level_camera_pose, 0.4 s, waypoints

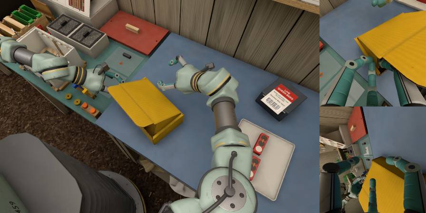R 10 582 430, -53 60 60, -8 67 -74, 72, tips 0 -44 147, 38 22 146, -38 22 146. L -175 629 411, 73 68 10, 43 -34 -84, 2, tips 0 13 148, 8 -3 146, -3 -4 146. Base. Camera 1524, -5 88 47, 100 5 0
R502645357447560560492567426072t500500500i500500500m500500500 L456657353573568510543466416002t500500500i500500500m500500500 B500500500

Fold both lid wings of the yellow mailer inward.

R495651364441552561472558424072m499500500 L456657353573568510543466416000t500489495i490504495m509507494
